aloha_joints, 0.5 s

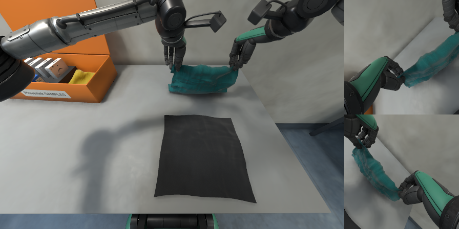R joints 94 62 -61 109 72 -79 31, 575 -223 143, -1 -1 -100, 97 24 -1, 0, tips 15 44 122, 18 58 125, 3 55 124, -13 52 121, -27 53 109. L joints 110 22 -84 94 62 -81 62, 595 -22 126, 0 2 -100, -99 17 0, 0, tips 15 -45 121, 19 -58 125, 4 -56 124, -13 -53 122, -27 -55 110. Torso joints 142. Base. Head 0 38. Camera 197 0 369, 60 0 -80, 0 -100 0
[1.920, 0.393, -1.462, 1.636, 1.080, -1.412, 1.084, 0.00, 0.015, -0.045, 0.121, 0.019, -0.058, 0.125, 0.004, -0.056, 0.124, -0.013, -0.053, 0.122, -0.027, -0.055, 0.110, 1.638, 1.075, -1.068, 1.910, 1.254, -1.373, 0.541, 0.00, 0.015, 0.044, 0.122, 0.018, 0.058, 0.125, 0.003, 0.055, 0.124, -0.013, 0.052, 0.121, -0.027, 0.053, 0.109, 0.142, 0.000, 0.000, 0.000, -0.001, 0.665]

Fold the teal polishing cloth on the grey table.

[1.879, 0.431, -1.483, 1.757, 1.031, -1.424, 1.170, 0.00, 0.019, -0.069, 0.108, 0.020, -0.041, 0.117, 0.004, -0.049, 0.120, -0.013, -0.053, 0.121, -0.027, -0.055, 0.110, 1.577, 1.156, -1.071, 2.027, 1.236, -1.329, 0.592, 0.00, 0.020, 0.072, 0.107, 0.020, 0.038, 0.117, 0.005, 0.049, 0.121, -0.013, 0.052, 0.121, -0.027, 0.053, 0.109, 0.142, 0.000, 0.000, 0.000, 0.001, 0.665]
